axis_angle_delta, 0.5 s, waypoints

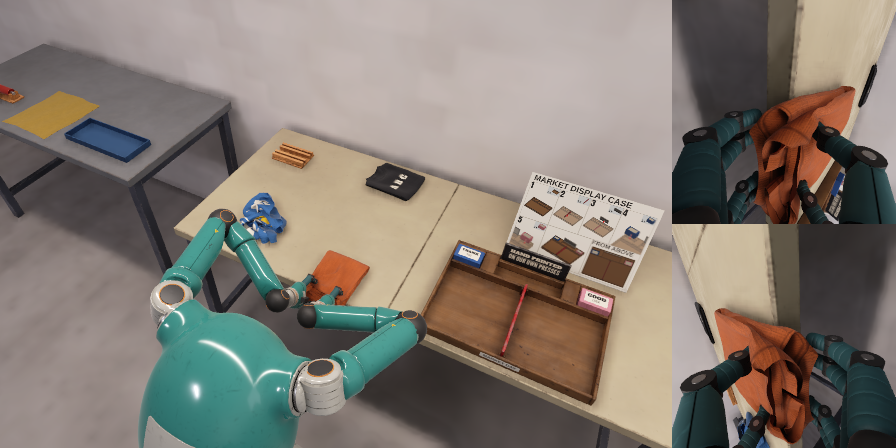R 487 -43 800, 75 3 -66, -66 1 -75, 49, tips 0 -35 145, 12 32 146, -12 32 146. L 486 57 800, 75 -2 -66, 66 3 75, 50, tips 0 35 145, 12 -32 146, -12 -32 146. Base. Camera -372 -546 2176, 61 36 -71, 49 -87 -1

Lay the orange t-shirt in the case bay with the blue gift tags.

right position: -0.4 0.0 0.1; rotation: -0.04 -1.00 -0.02 0.5; gripper: 3.2; thumb: 0.0 1.0 -0.1; index: 0.0 -0.8 -0.1; middle: 0.0 -0.8 -0.1
left position: -0.3 -0.1 0.1; rotation: -0.03 -1.00 -0.06 0.4; gripper: 3.0; thumb: 0.0 -1.2 -0.2; index: 0.0 0.9 -0.1; middle: 0.0 0.9 -0.1
base: 0.0 0.0 0.0
